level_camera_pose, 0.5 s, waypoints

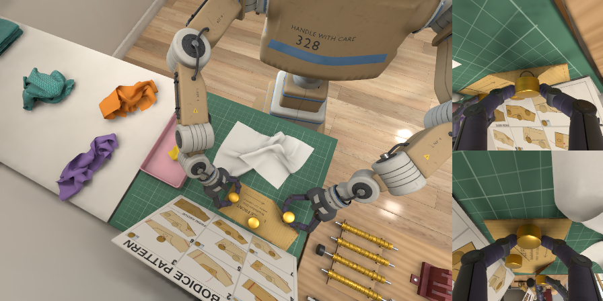R -30 719 96, 38 88 -27, 58 0 82, 28, tips 0 -21 146, 0 24 146. L 146 702 33, -61 74 -26, 39 0 -92, 29, tips 0 23 145, 0 -23 146. Base. Camera 1522, -7 94 34, 100 7 0
R493680274538588473558500582028t500500500i500500500 L537675258439574474539500408029t500500500i500500500 B500500500

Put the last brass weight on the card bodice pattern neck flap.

R493680274538588473558500582013t500521491i500469486 L533679257439574473540500408014t500479491i500530487
